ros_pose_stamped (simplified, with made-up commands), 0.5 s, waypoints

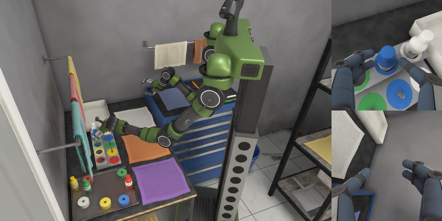R 538 -339 231, 91 -19 -37, 37 -8 93, 60, tips 0 -39 146, 12 38 147, -12 38 147. L 777 22 70, 71 1 -71, 0 -100 0, 46, tips 0 32 145, 12 -31 147, -12 -31 146. Base. Camera 134 1126 1104, 14 -81 -58, -99 -17 0
right_pose: {position: {x: 0.5378, y: -0.3392, z: 0.2309}, orientation: {x: 0.646, y: 0.519, z: 0.353, w: 0.434}}
right_gripper: {position: 0.0603}
right_thumb: {thumb_x: 0.0000, thumb_y: -0.0394, thumb_z: 0.1455}
right_index: {index_x: 0.0115, index_y: 0.0380, index_z: 0.1469}
right_middle: {middle_x: -0.0115, middle_y: 0.0380, middle_z: 0.1469}
left_pose: {position: {x: 0.7767, y: 0.0217, z: 0.0704}, orientation: {x: -0.924, y: -0.001, z: -0.383, w: 0.003}}
left_gripper: {position: 0.0456}
left_thumb: {thumb_x: 0.0000, thumb_y: 0.0317, thumb_z: 0.1449}
left_index: {index_x: 0.0115, index_y: -0.0314, index_z: 0.1470}
left_middle: {middle_x: -0.0115, middle_y: -0.0307, middle_z: 0.1463}
base: {forward: 0.0000, left: 0.0000, turn_left: 0.000}

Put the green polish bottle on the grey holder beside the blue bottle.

right_pose: {position: {x: 0.5379, y: -0.3389, z: 0.2310}, orientation: {x: 0.646, y: 0.520, z: 0.353, w: 0.434}}
right_gripper: {position: 0.0596}
right_thumb: {thumb_x: 0.0000, thumb_y: -0.0392, thumb_z: 0.1463}
right_index: {index_x: 0.0115, index_y: 0.0376, index_z: 0.1468}
right_middle: {middle_x: -0.0115, middle_y: 0.0376, middle_z: 0.1468}
left_pose: {position: {x: 0.7362, y: 0.0239, z: 0.1166}, orientation: {x: -0.922, y: -0.005, z: -0.387, w: 0.003}}
left_gripper: {position: 0.0536}
left_thumb: {thumb_x: 0.0000, thumb_y: 0.0365, thumb_z: 0.1450}
left_index: {index_x: 0.0115, index_y: -0.0344, index_z: 0.1469}
left_middle: {middle_x: -0.0115, middle_y: -0.0354, middle_z: 0.1465}
base: {forward: 0.0001, left: 0.0000, turn_left: 0.000}
